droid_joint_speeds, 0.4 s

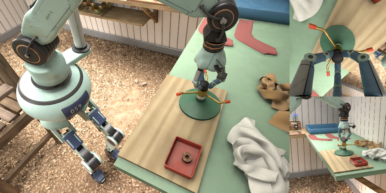R joints -26 34 73 -5 64 -165, 518 257 944, 0 0 -100, -97 -23 0, 25, tips 0 -21 145, 17 10 145, -18 10 145. Torso joints 219. Base. Camera 656 -232 1417, -44 51 -74, 80 60 -6

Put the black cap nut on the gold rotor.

[0.00, 0.02, -0.02, 0.00, 0.01, 1.47, 0.93, 0.000, 0.000, 0.000, 0.000, 0.000, 0.000, 0.000, 0.000, 0.000, 0.000, 0.000, 0.000, 0.000]
